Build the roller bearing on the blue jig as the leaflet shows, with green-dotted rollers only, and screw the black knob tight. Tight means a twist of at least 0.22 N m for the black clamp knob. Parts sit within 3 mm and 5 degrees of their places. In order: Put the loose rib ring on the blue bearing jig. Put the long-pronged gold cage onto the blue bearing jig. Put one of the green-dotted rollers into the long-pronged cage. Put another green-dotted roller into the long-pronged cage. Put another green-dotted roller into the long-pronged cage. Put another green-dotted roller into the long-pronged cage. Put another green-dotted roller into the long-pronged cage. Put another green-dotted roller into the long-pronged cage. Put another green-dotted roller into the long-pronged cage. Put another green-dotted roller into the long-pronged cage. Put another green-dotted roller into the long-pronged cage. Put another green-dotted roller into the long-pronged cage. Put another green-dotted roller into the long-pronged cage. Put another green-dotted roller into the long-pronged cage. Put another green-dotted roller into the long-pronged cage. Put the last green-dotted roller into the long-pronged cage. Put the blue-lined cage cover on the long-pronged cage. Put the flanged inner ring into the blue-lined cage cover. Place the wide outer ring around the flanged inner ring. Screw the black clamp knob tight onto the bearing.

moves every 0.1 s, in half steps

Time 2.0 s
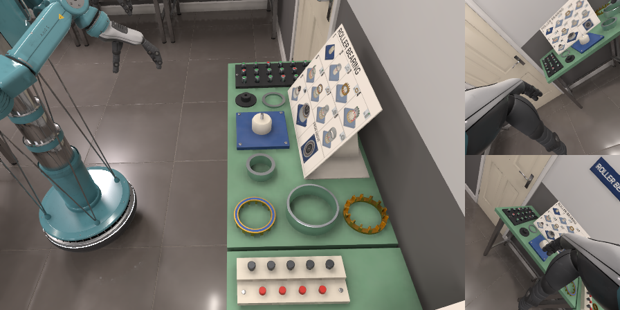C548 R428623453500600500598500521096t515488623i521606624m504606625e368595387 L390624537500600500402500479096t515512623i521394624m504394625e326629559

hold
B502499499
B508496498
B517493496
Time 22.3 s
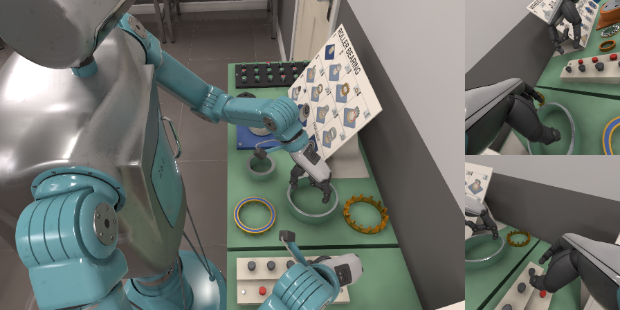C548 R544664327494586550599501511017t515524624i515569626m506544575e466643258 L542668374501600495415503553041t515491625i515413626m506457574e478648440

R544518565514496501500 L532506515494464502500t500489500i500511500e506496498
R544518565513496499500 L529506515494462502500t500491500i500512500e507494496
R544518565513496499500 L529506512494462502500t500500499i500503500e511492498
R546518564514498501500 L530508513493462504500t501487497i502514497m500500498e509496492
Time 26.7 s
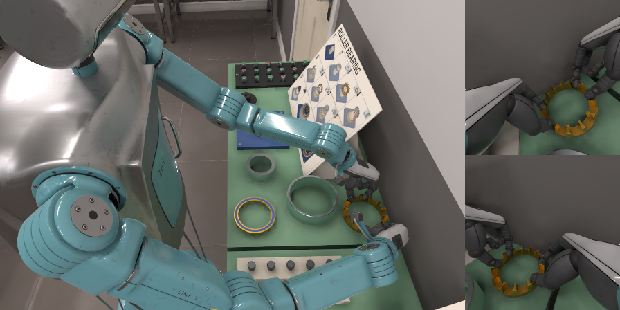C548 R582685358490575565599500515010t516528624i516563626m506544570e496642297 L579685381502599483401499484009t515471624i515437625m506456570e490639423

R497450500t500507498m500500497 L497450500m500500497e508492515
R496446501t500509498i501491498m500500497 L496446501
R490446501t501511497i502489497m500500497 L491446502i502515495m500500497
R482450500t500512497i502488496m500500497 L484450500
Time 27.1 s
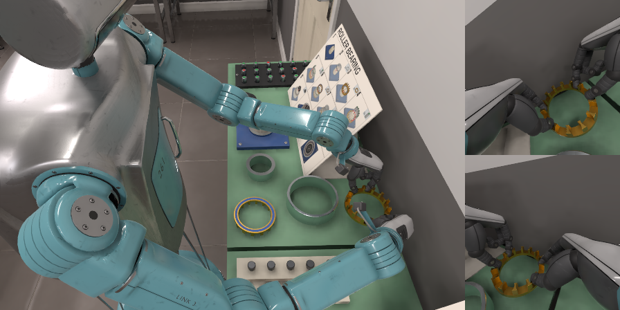C548 R581675358490575565599500515010t516529624i515563626m507544566e496642293 L578674381503598483401500484009t515471624i515437626m507456567e491638425

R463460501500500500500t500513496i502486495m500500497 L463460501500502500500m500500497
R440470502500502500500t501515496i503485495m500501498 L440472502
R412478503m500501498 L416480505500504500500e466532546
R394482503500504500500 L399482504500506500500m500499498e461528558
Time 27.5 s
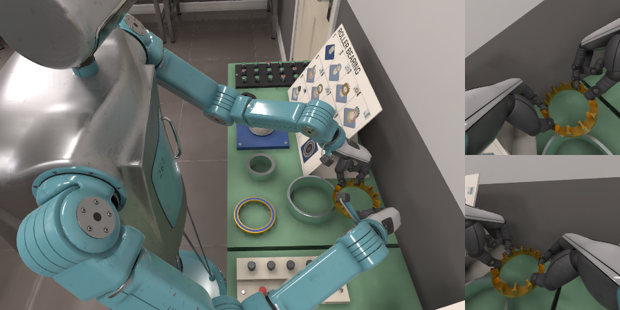C548 R570668358491575565599500514010t516529624i516563625m507545563e488647287 L566668382503598483401501486009t515471624i515437625m507456564e486643431

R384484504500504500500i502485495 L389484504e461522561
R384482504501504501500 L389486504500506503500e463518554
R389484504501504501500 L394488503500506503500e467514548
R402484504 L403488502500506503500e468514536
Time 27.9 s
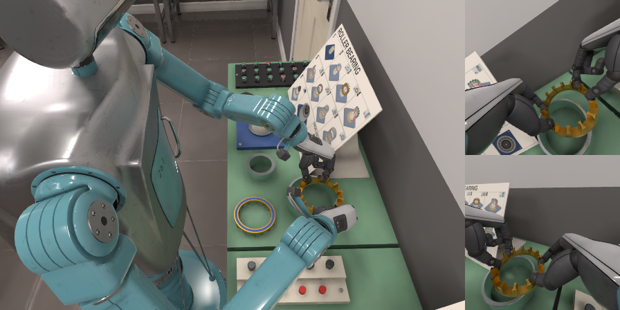C548 R546665359494575565600500509010t516529624i516563625m507545562e472654280 L544664382503598482401501490010t515471624i515437625m507455562e478647443

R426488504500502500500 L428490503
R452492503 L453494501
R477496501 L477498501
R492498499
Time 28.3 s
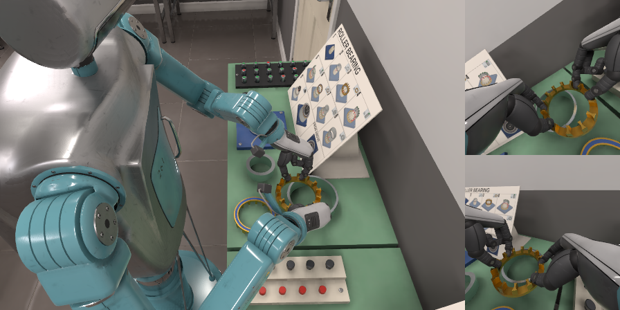C548 R535663359495575565600500508010t516529624i516563625m507545562e464656278 L533663383502598482400500491010t515471624i515437625m507455562e474649446

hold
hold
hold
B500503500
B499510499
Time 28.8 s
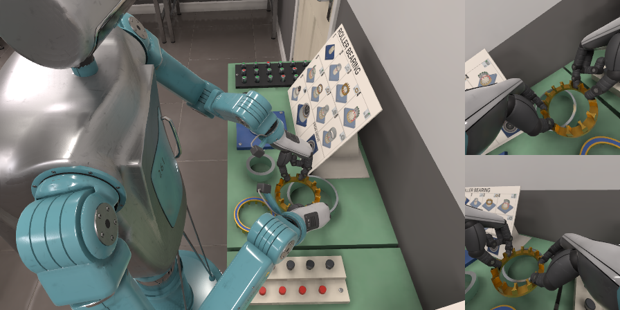C548 R535663359495575565600500508010t516529624i516563625m507545562e464656278 L533663383501598482400500491010t515471624i515437625m507455562e474649446

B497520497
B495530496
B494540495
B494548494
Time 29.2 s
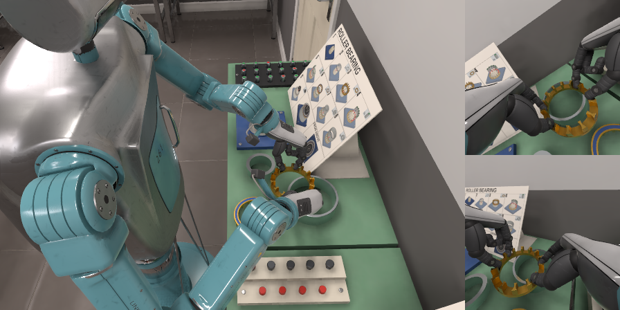C548 R532663370495575566600500507010t516529624i516563625m507545562e461656290 L530663394501598483400500492010t515471624i515437625m507455562e472649458

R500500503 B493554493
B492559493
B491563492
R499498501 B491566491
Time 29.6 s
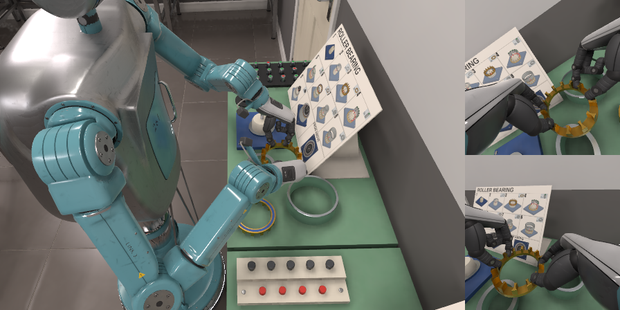C548 R527663393497575566600500505010t516529624i516563625m507545562e454656314 L525663417501598482400500495010t515471624i515437625m507455562e469649482

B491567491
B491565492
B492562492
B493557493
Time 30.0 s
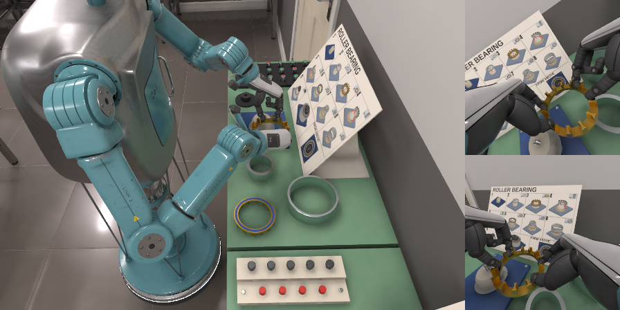C548 R521663419499575566600500502010t516529624i516563625m507545562e446656342 L521663443500598482400500497010t515471624i515437625m507455562e466649509

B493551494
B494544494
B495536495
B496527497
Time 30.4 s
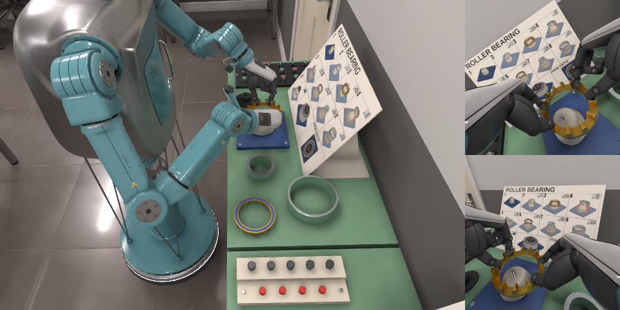C548 R518663437500576565600500500010t516529624i516563625m507545562e442656362 L518663461500598482400500499010t515471624i515437625m507455562e465649528

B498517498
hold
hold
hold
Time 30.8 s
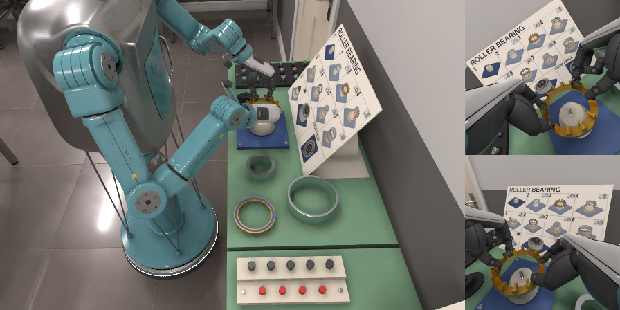C548 R518663441500575566600500500010t516529624i516563625m507545562e441656366 L517663465500598482400500499010t515471624i515437625m507455562e464649532

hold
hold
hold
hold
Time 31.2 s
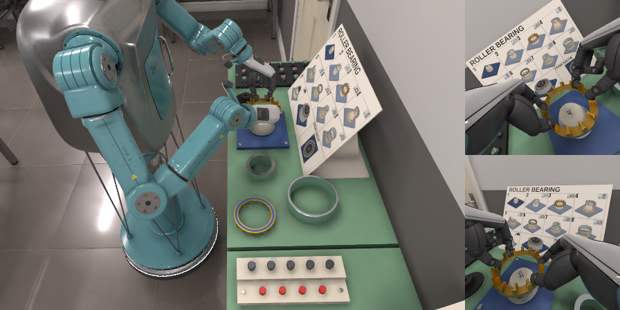C548 R517663441500575566600500500010t516529624i516563625m507545562e441656366 L517663465500598482400500499010t515471624i515437625m507455562e464649532

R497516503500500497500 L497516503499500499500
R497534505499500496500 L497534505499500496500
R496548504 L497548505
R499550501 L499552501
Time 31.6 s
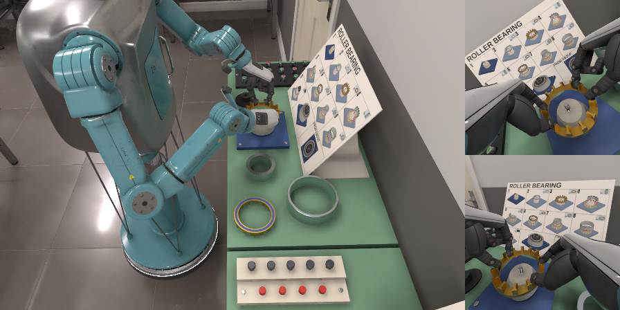C548 R517669442501576565600498500010t516529624i516563625m507545562e438657366 L517669465502598482400502499010t515471624i515437625m507455562e461651534

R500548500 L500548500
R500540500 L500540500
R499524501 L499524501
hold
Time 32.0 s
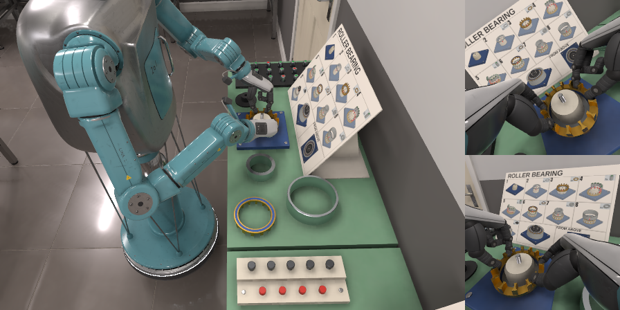C548 R517678442501576565600498500010t516529624i516563625m507545562e435658367 L517678466502598482400502499010t515471624i515437625m507455562e457653535

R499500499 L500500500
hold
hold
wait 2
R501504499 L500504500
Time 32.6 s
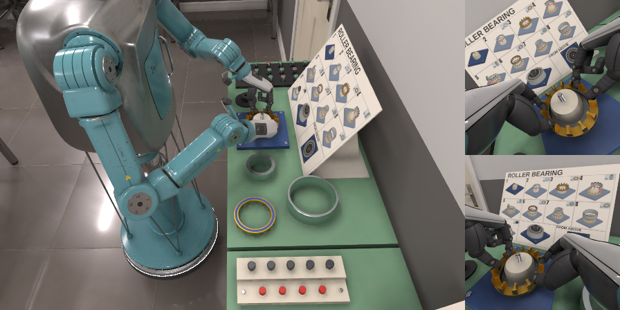C548 R517678442501576565600498500010t516529624i516563625m507545562e435658367 L517678466502598482400502499010t515471624i515437625m507455562e457653536

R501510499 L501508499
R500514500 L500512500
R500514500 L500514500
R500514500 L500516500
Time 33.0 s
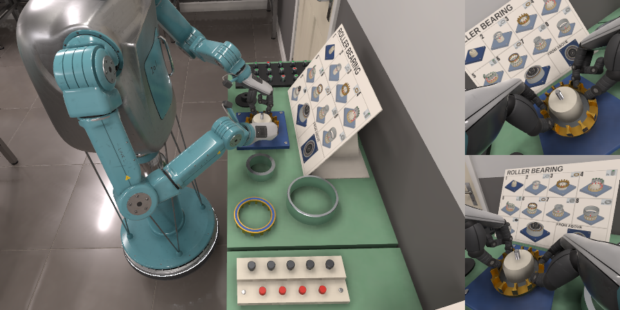C548 R517681442501576565600498500010t516529624i516563625m507545562e434658367 L517681465502598482400502499010t515471624i515437625m507455562e456653536

R499514499 L500516500
R497510500
hold
R500502500
hold
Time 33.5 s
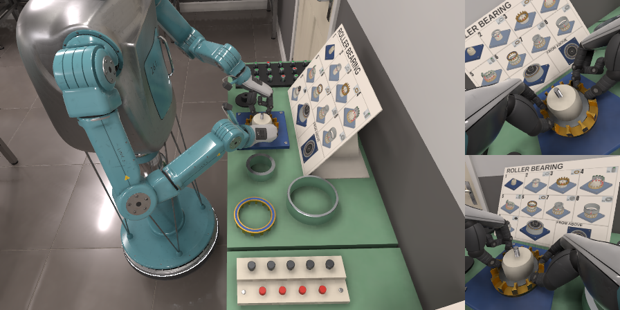C548 R517682441501576565600498500011t517529624i516564625m507545562e434658367 L517682465502598482400502499010t515471624i515437625m507455562e455653536

hold
Rt500507498i501493498 L500504500t501493499i501508498
Rt499500500i500499500 Lt500501500i500501500
Rt500499500i500501500 Li500499500
Rt500498500i500501500 Lt500502500i500498500
Rt500498500i500502500 Lt500502500i500498500
Rt499497500i500502500 Lt500503500i500497500
R500502500t499496500i500503500 Lt500504500i500497500
Rt499496500i500503500 Lt500505500
Rt499496500i500503500 Li500497500
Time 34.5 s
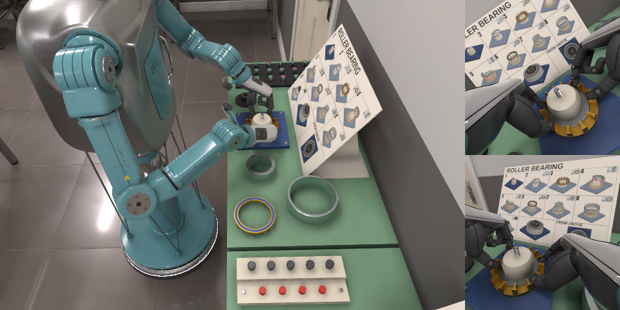C548 R517682441501576565600498500016t517526624i516567625m507545562e434658367 L517682465502598482400502499014t516474623i515434625m507455562e455653536

hold
R499490501i500503500 L500492500t500505501i500496500
R499472501t499495501 L500472500t499505501
R500454497 L498454504t499505501i499496500e518490505
R501446489t500498500i500499500m500500501 L495446512t500501501m500501511e518486511
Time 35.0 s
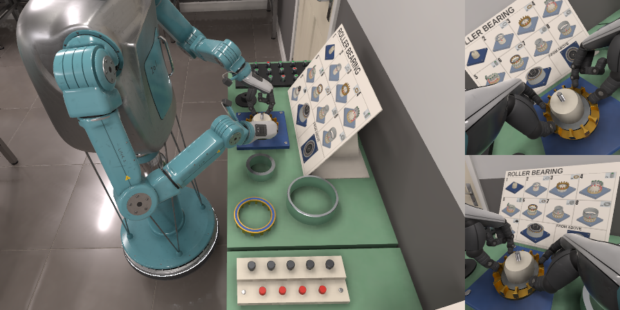C548 R517677441501576565600498500021t516522624i516570625m507545562e435658366 L517677466502598482400502499021t515479624i515430625m507455562e457653536

R500448470497500500500t500495500i500506500m500499505 L493458528501508499500i500499500
R498458446492500499500t500490500i500512500m500498507 L492476545503522497500t500498500
R496470423484500500500t499487500i499515500m500498508 L488492556506532498500
R494472409482500500500m500500506 L485498561506536498500m500500502
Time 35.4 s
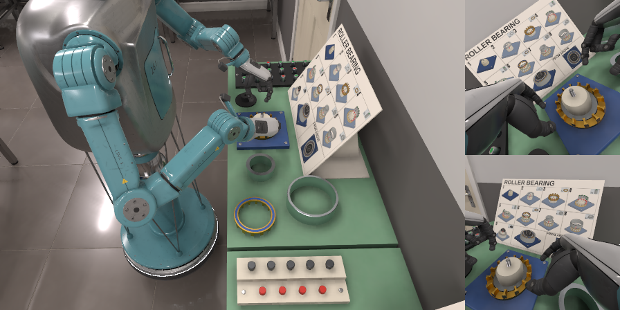C548 R516669431502579561600498500034t516513625i515581625m507543570e436653358 L515671474501599484401503513020t515478624i515429625m507456573e456648546

R495472400480500502500m500501504 L485500561506536498500
R495474400481500503500 L486500560506538498500
R495476406481500503500 L486498560506538498500
R495476413483500502500m500500501 L488500562507536499500
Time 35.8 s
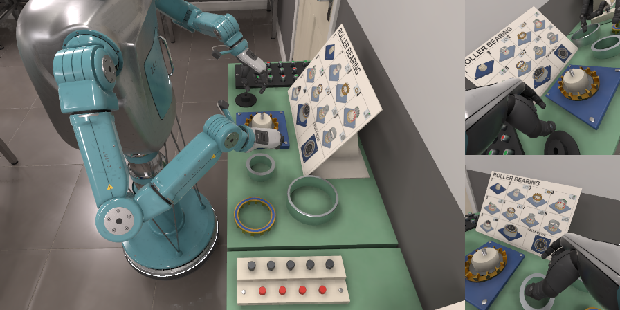C548 R515663410501587549600499500042t515508624i515586625m507544573e434643344 L512671487500599488408504539019t515477624i515429625m507457574e451639563

R496480429486500502500 L488500562507536499500
R496486450490500501500 L486500560504536499500
R497494473 L486500560504536499500
R501498489497500500500 L486500560506536498500
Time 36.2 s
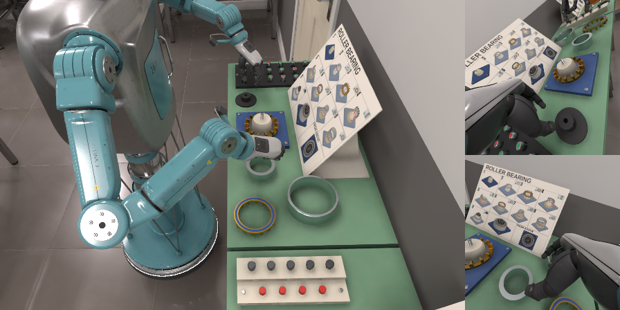C548 R514660399500590543600500500043t515507624i515586625m507544574e432636337 L509671500498600493421503562019t515477624i515429625m507457574e446627575

R502500496 L486500560506536498500
L486500560506536498500
L485502561506536498500
L485506561507534499500
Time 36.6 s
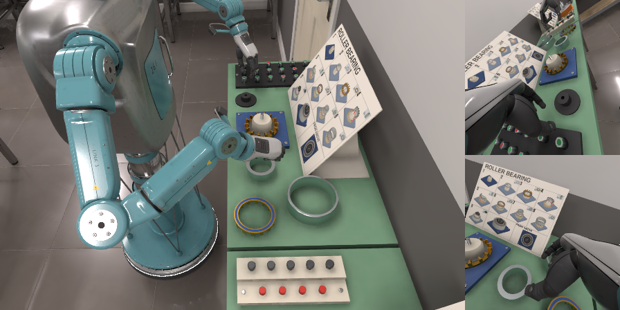C548 R514660398500591542600500500042t515507624i515586625m507544574e432636336 L506671513500600497440502580019t515477624i515429625m507457574e441616583

L487516552504526499500
L492528534
L495528518
L498516507501500501500
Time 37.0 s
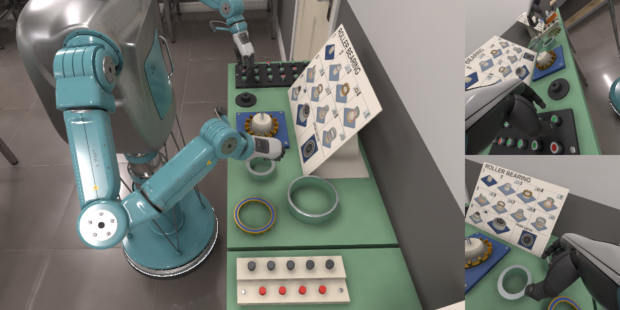C548 R514660398500591542600500500042t515507624i515586625m507544574e432636336 L504675520500600499449501586019t515477624i515429625m507457574e439613585

hold
hold
L500500500
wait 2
L501514499500502500500
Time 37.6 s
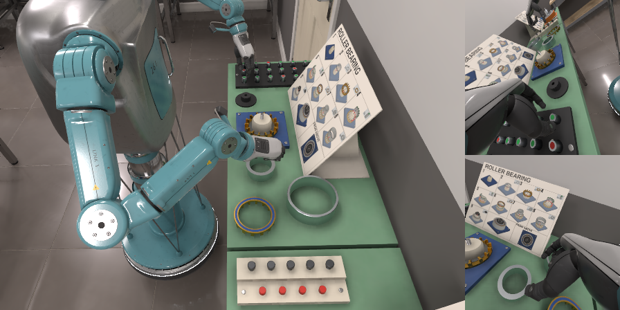C548 R514660398500591542600500500042t515507624i515586625m507544574e432636336 L504676521500600500449500586019t515477624i515429625m507457574e439613585

L500526497
L500532497
L499528499
L500518500
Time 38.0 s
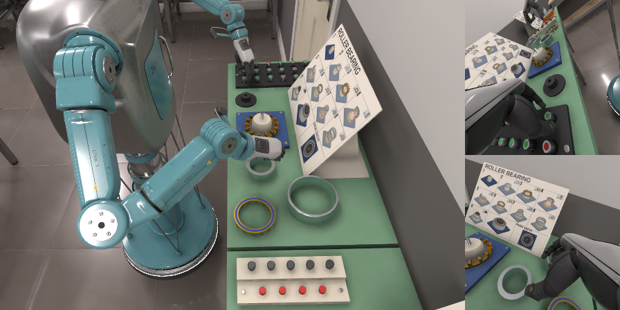C548 R514660398500591542600500500042t515507624i515586625m507544574e432636336 L504682520499600500450500587019t515477624i515429625m507457574e439616583

L500508500501500499500
hold
Lt500497500i500502500
Lt500495500i500504500
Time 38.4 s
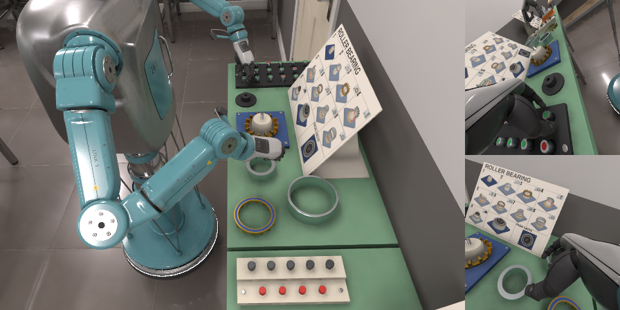C548 R514660398500591542600500500042t515507624i515586625m507544574e432636336 L504683520500600500450500587019t515477624i515429625m507457574e439616583

Lt500495500i500504500
Lt500495500i500504500
Lt500496500i500504500
Lt500496500i500504500
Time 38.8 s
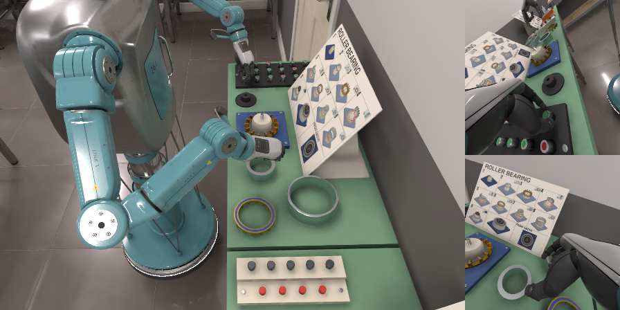C548 R514660398500591542600500500042t515507624i515586625m507544574e432636336 L504683520500600500450500587010t515471624i515434625m507457574e439616583

Lt500496500i500504500
Lt500496500i500504500
Lt500501500i500505500
Lt500496499i500504499
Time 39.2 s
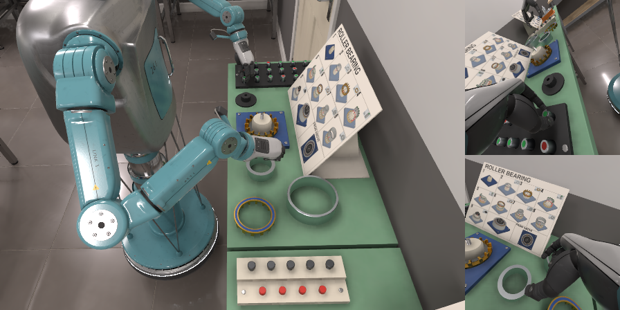C548 R514660398500591542600500500042t515507624i515586625m507544574e432636336 L504683520500600500450500587006t515469625i515438626m507457575e439616583

Lt501485495i502512495m500500497
Lt503475491i504520492
L500496500t503474489i504523490m500500497
L500476500t503475490m500500497
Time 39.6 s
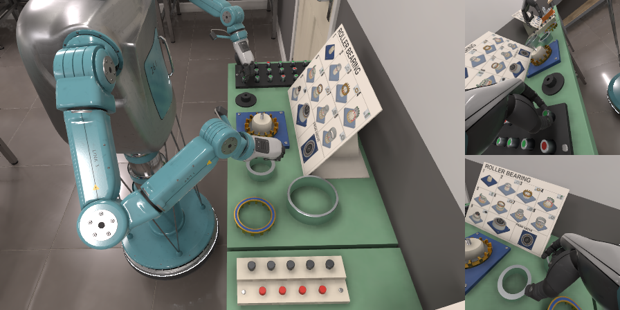C548 R514660398500591542600500500042t515507624i515586625m507544574e432636336 L504683520500600500450500587003t515466624i520440625m507456572e439616583

L500452497m500500497
L502426487t508479492i495523489m500500497
L504412475500502500500t511483494i493521490m500500497
L508424455500510500500t514490497i494515493m500500497
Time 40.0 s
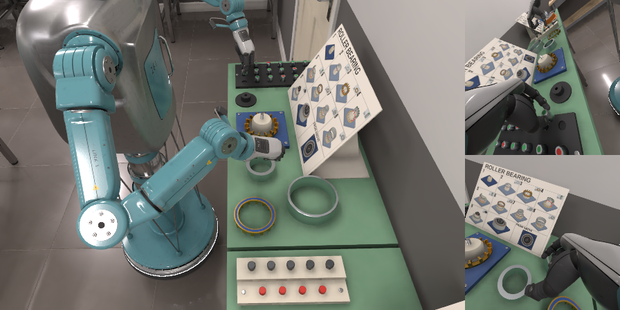C548 R514660398500591542600500500042t515507624i515586625m507544574e432636336 L505669518500600500451500587000t508462622i522441625m507456568e440612585

L511448437499520501500t513493498i495510496m500500497
L512472426499528501500m500500497
L512488426500534500500t507489497i499509497
L512498426500538500500t502488497m500499498
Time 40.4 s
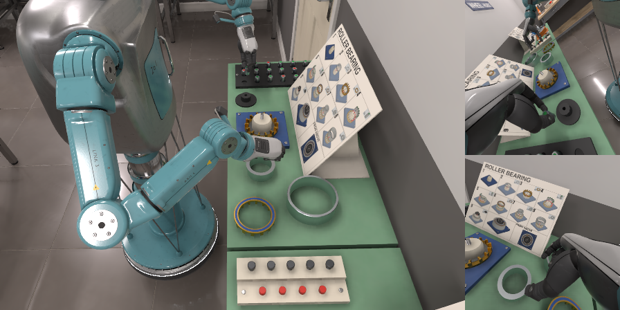C548 R514660398500591542600500500042t515507624i515586625m507544574e432636336 L507662504500600500467500595003t520466624i516440625m507456564e452619578

L512500426500540500500e567530446
L512500428500540500500t498488496i501510496e566522445
L512498428499538499500t498486495i502513495e563518442
L510500427499538499500t499484494i503516494
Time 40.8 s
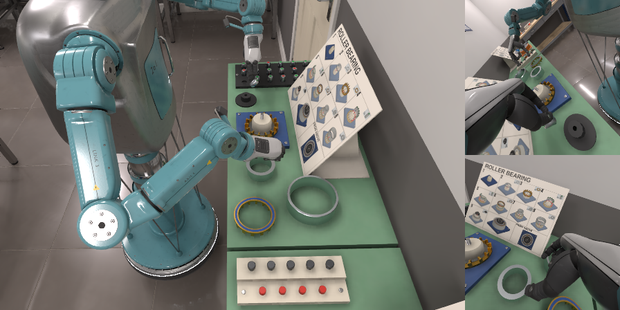C548 R514660398500591542600500500042t515507624i515586625m507544574e432636336 L509662488500600500495500600000t519458622i517447622m507455563e465625566

L512500426500538500500t498489496i502511496
L513500427500538500500t496507503i499492503m499501511
L512500428500538500500t496504503i499495503
L510500427500538500500t497502502i499498502
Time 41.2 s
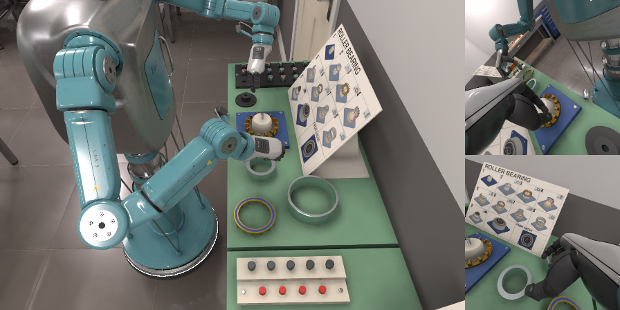C548 R514660398500591542600500500042t515507624i515586625m507544574e432636336 L512662473500600500523500597000t516461624i516443625m506457571e477627550

L510500427500538500500t499497501i500502501
L510500438500532500500t499495500i500504500m500500501
L505500466t500496500i501505500
Lt500498500i500505500
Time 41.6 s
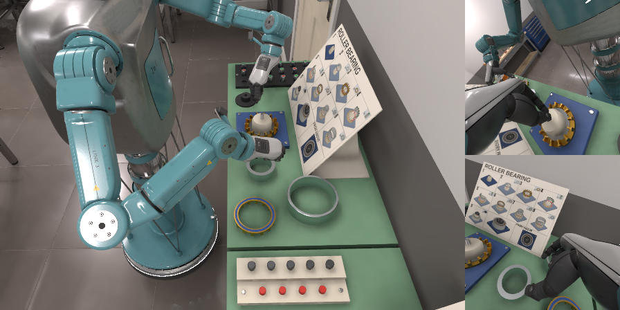C548 R514660398500591542600500500042t515507624i515586625m507544574e432636336 L514662461500600500543500590000t515458625i516445626m506457574e485626536

L500500503500500500500t501489496i502511496m500500499
Lt501487495i502512495m500500497
Lt501495498i501504498
Li501503499m500500498
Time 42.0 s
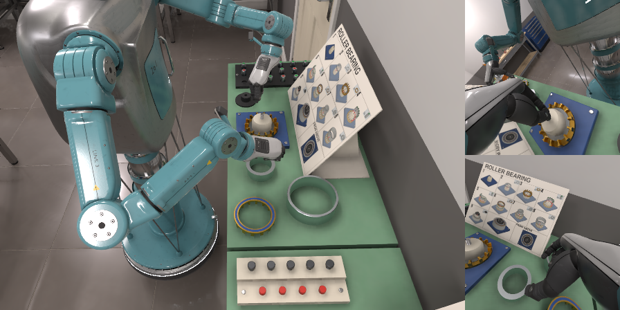C548 R514660398500591542600500500042t515507624i515586625m507544574e432636336 L514662461500600500543500590000t515457624i516447625m506456572e485626536

R496500498 L493502507t501499499i501501499m500500499
R491500492 L483504517500498500500t500509500i499492500m500500501
R482502486 L469506535500496500500t500519500i498484500m500500503
R476504481 L451508554500494500500t500520500i498482500m500500502
